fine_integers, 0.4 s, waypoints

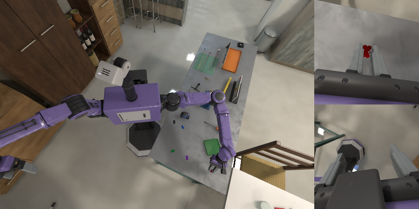R 413 -457 458, 20 8 -98, 9 -99 -7, 94. L 482 481 46, 41 -27 -87, -52 -86 2, 18. Base. Camera 487 115 1119, -45 4 -89, 10 100 -1
41289,-45659,45827,-30477,-1237,-3071,9400,48187,48149,4592,27939,-7711,7297,1785,0,0,0

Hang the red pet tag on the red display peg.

41210,-45752,45811,-30465,-1235,-3083,9400,44669,45432,13400,30066,482,7308,1722,-2,-1,2
